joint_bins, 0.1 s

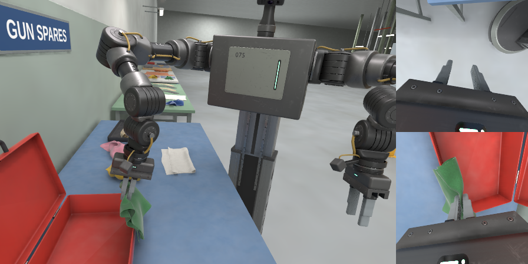R joints 94 20 -123 93 -66 -7 -53, 555 -232 937, 12 -17 -98, 58 -79 21, 7. L joints 97 58 -117 136 -73 -20 95, 377 362 983, 13 5 -99, -93 -34 -14, 45. Torso joints 842. Base. Camera 1034 190 1351, -87 -38 -32, -42 90 7

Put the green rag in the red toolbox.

126 129 126 123 131 125 124 12 128 128 128 128 128 128 128 103 128 128 128 128
